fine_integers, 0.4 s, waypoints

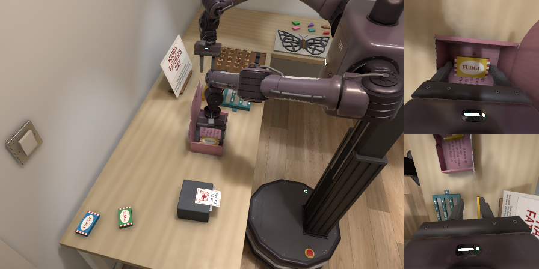R 564 -235 214, -3 18 -98, 100 -1 -3, 37. L 500 11 31, 0 21 -98, 100 2 0, 92. Base. Camera 394 814 939, 12 -67 -74, -98 -20 2
56410,-23468,21388,-21221,-21025,-1560,3708,50036,1059,3078,-20909,-21265,-2217,9231,0,0,0

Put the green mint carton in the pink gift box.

56343,-23383,21489,-21260,-21061,-1481,3708,48373,6220,10879,-23197,-19178,-1794,9232,-5,-2,0
